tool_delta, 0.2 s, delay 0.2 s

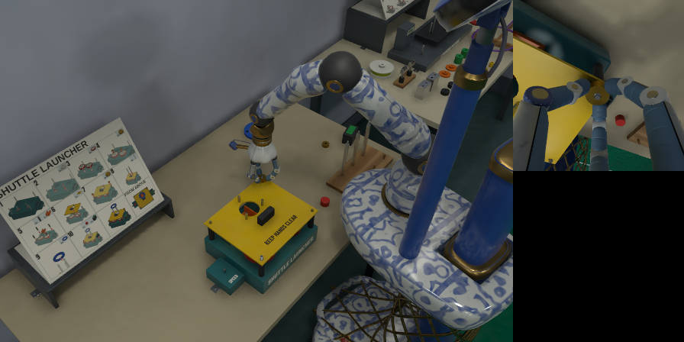R 17 1123 1121, 0 100 -1, 67 1 75, 22, tips 0 -19 146, 16 7 146, -16 11 146. Base. Camera 2022, 0 70 71, 100 0 0

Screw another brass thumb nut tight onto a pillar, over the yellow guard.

R498500500500500497505t500497500i503501500m498501500
